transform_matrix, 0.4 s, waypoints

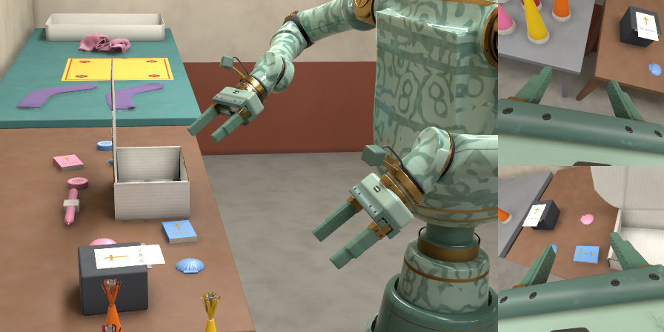R 454 -250 202, 82 25 -52, 23 -97 -10, 85. L 430 281 177, 75 -14 -65, -18 -98 0, 85. Base. Camera 938 1216 667, -35 -88 -33, -93 36 3
right matrix: 0.526 0.226 0.820 0.454 0.033 -0.969 0.246 -0.250 0.850 -0.103 -0.517 0.202; gripper: 0.085
left matrix: 0.636 -0.181 0.750 0.430 -0.116 -0.984 -0.139 0.281 0.763 0.001 -0.647 0.177; gripper: 0.085
base: 0.000 0.000 0.000

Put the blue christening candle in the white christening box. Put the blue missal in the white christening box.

right matrix: 0.630 0.166 0.758 0.436 0.102 -0.986 0.131 -0.279 0.770 -0.005 -0.639 0.181
left matrix: 0.636 -0.181 0.750 0.430 -0.116 -0.984 -0.139 0.280 0.763 0.001 -0.646 0.177
